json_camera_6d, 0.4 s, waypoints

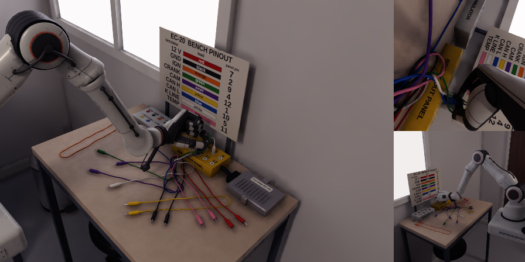R 43 32 1175, 93 25 26, -7 -57 82, 0, tips 24 54 155, 26 78 157, 9 65 88, -14 62 79, -32 60 71. Base. Camera 778, 6 -82 -57
{"arm": {"position": [0.043, 0.032, 1.175], "rotation": [-0.348, 0.781, 0.519, -0.072, -0.574, 0.816], "gripper": 0.000, "thumb": [0.024, 0.054, 0.155], "index": [0.026, 0.078, 0.157], "middle": [0.009, 0.065, 0.088], "ring": [-0.014, 0.062, 0.079], "little": [-0.032, 0.060, 0.071]}, "base": [0.000, 0.000, 0.000]}

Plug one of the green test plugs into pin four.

{"arm": {"position": [0.042, 0.040, 1.180], "rotation": [-0.345, 0.785, 0.514, -0.076, -0.569, 0.819], "gripper": 0.000, "thumb": [0.026, 0.066, 0.149], "index": [0.029, 0.065, 0.150], "middle": [0.009, 0.064, 0.089], "ring": [-0.015, 0.062, 0.078], "little": [-0.031, 0.059, 0.072]}, "base": [0.000, 0.000, 0.000]}
